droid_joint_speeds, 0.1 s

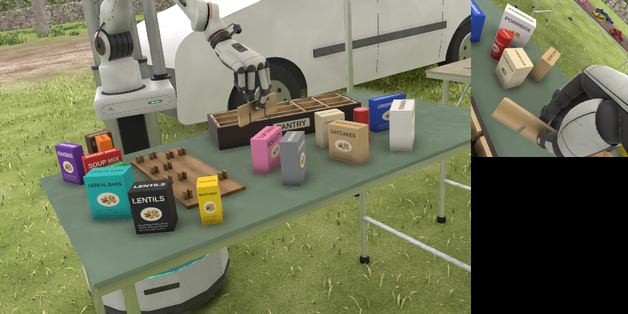R joints -32 25 104 4 15 -12, 615 379 146, 1 3 -100, 84 55 3, 1, tips 21 56 177, 33 78 178, 9 78 178, -14 61 80, -31 60 72. Torso joints 516. Base. Camera 1948 50 491, -92 17 -34, 23 97 -12

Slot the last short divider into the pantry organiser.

[-0.03, -0.02, 0.03, 0.60, 0.06, -0.91, 1.00, 0.000, 0.000, 0.000, 0.000, 0.000, 0.000, 0.000, 0.000, 0.000, 0.000, 0.000, 0.000, 0.000, 0.000, 0.000, 0.000, 0.000, 0.000, 0.00]
